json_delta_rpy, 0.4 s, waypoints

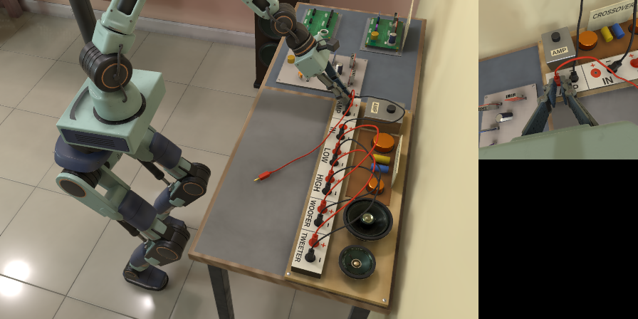R 647 150 915, 65 -5 -76, -7 -100 1, 11. Base. Camera 629 -831 1801, -19 61 -77, 97 24 -5

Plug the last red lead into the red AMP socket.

{"arm": {"position": {"x": -1.5, "y": 0.0, "z": 1.5}, "rotation": {"roll": 0.1, "pitch": -0.2, "yaw": -0.3}, "grip": 0.19}, "base": {"forward": 0.1, "left": -0.2, "turn_left": 0.0}}
